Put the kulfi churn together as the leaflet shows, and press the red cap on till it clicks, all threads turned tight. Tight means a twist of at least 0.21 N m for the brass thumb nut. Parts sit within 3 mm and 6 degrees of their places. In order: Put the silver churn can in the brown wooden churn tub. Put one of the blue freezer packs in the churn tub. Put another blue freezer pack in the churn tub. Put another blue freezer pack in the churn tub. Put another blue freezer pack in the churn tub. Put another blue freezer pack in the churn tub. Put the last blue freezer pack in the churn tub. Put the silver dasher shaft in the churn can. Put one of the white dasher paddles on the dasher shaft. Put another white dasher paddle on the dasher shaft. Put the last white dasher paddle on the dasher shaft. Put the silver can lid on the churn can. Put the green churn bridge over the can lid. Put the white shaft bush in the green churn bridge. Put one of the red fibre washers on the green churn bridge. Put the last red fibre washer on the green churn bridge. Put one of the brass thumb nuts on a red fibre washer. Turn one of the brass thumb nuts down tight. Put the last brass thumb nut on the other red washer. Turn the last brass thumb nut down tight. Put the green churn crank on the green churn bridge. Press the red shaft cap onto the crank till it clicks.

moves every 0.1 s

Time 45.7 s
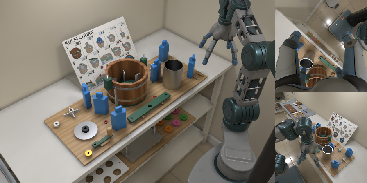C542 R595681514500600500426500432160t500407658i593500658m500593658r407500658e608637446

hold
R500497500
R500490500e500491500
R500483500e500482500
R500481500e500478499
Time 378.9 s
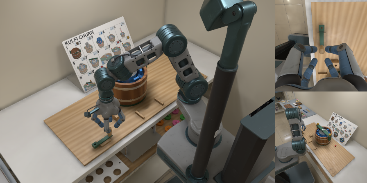C542 R470731450500600500505500600041t500470657i531500657m500530657r469500657e533636469

R499505500
R499511501
R499518501
R499523501
R500521501
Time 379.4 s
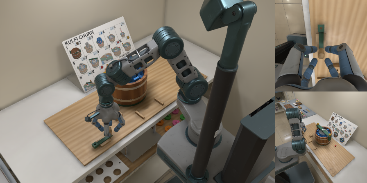C542 R470740450500600500505500600041t500470657i531500657m500530657r469500657e530638468

R500514501
R501506500
R500502500
hold
R500500500
hold
Rt500511500i488500500m500488500r511500500
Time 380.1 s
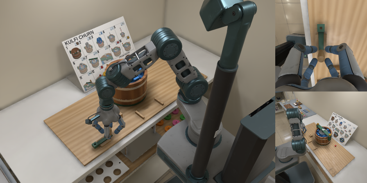C542 R470742450500600500505500600041t500470657i530500657m500530657r469500657e528639468

hold
Rt500511500i488500500m500488500r511500500
Rt500503499i495500498m500495498r504500498
Rt500512494i481500490m500481490r519500491
Rt500523486i466500476m500466476r533500478
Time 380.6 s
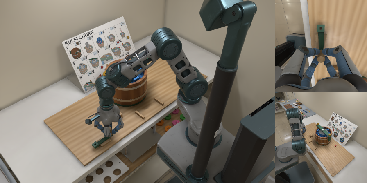C542 R470742450500600500505500600016t500482656i518500656m500518656r482500656e528639468

Rt500526483i462500472m500462472r536500474
Rt500520488i470500480m500470480r528500482
Rt500519489
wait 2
R500493500
R501485502
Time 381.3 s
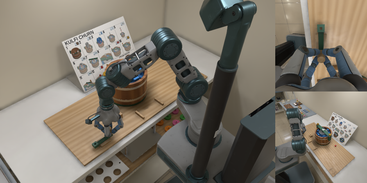C542 R470742450500600500505500600015t500483656i517500656m500517656r483500655e529638468

R504476511
R508471522
R511468533t500522487i466500477m500466477r532500478
R514468539t500524484i463500472m500463472r535500474
R515469542t500527482i460500468m500460468r538500470
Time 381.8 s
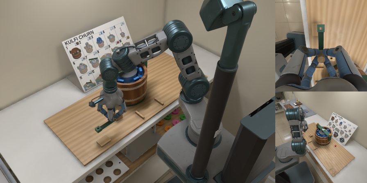C542 R474727463499600500505501600015t500483656i517500656m500517656r483500655e540633475

R515469543
R515469543
R515470543
R516471544
R516472545
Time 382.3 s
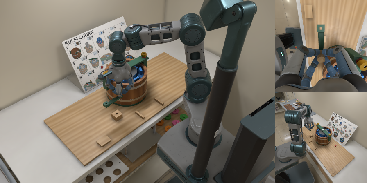C542 R483710486499600499505501600014t500483655i517500656m500517656r483500655e554631481

R516473546501501499500
R515474546
R516476546e508503510
R516477547
R517478548
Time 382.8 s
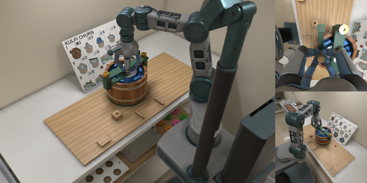C542 R492697510500600500505500600014t500483655i517500656m500517656r483500655e560631486

R516479548
R516481548e499505516
R517481548500501500500e497507518
R516483545e495507519
R512487539e495507518
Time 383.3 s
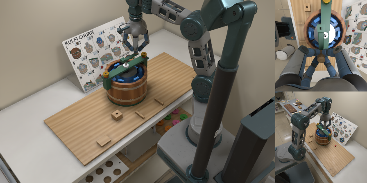C542 R501686535500600500506500600014t500483655i517500656m500517656r483500655e559634494

R508499524e498505512
R504509510
R500508501
hold
hold
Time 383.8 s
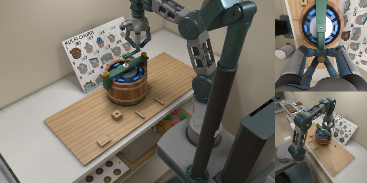C542 R503687542500600500506500600014t500483655i517500656m500517656r483500655e558635497

hold
hold
R500504499
R500509499
R500512500
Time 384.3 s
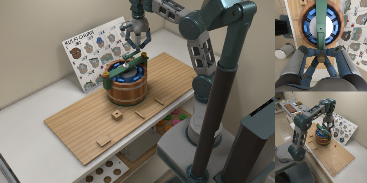C542 R503689542500600500506500600014t500483655i517500656m500517656r483500655e559635497

R500514500
R500516500
R500515499
R500512500
R500509500
